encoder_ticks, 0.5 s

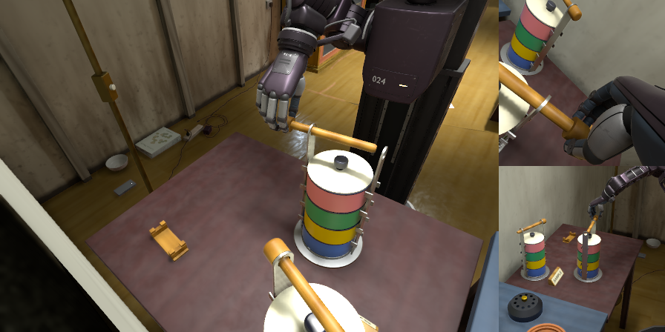R joints 138 28 -124 105 95 -58 68, 517 -58 276, -2 0 -100, 100 8 -2, 20, tips 12 22 105, 18 55 105, 3 55 106, -10 50 102, -23 52 92. Torso joints 533. Base. Camera 882 184 564, -54 -51 -67, -64 77 -7
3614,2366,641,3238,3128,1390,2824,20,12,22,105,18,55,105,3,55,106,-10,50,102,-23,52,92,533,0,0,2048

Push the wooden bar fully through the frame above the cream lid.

3569,2338,676,3116,3278,1308,2682,5,15,38,100,17,46,102,3,48,103,-10,50,102,-23,52,92,533,0,0,2048
